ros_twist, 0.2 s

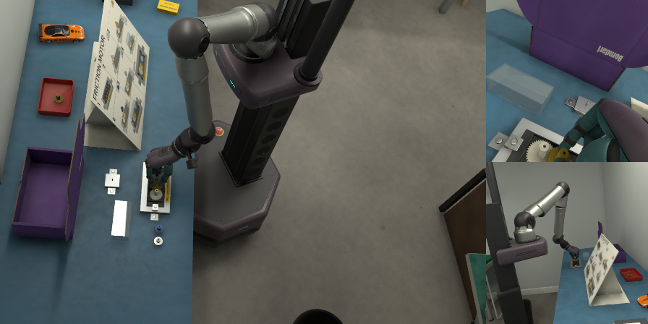R 434 220 57, 13 28 -95, 91 -41 0, 1, tips 15 35 124, 16 56 126, 7 45 63, -10 42 56, -22 42 51. Base. Camera 860 940 1730, -37 -36 -86, -88 43 20

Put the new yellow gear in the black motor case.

twist: {linear: {x: 0.000, y: 0.002, z: -0.024}, angular: {x: 0.00, y: 0.00, z: 0.00}}
gripper: {position: 0.000}
thumb: {thumb_x: 0.000, thumb_y: 0.000, thumb_z: 0.000}
index: {index_x: 0.000, index_y: 0.000, index_z: 0.000}
middle: {middle_x: 0.000, middle_y: 0.000, middle_z: 0.000}
ring: {ring_x: 0.000, ring_y: 0.000, ring_z: 0.000}
little: {little_x: 0.000, little_y: 0.000, little_z: 0.000}
cmd_vel: {linear: {x: 0.000, y: 0.000}, angular: {z: 0.00}}
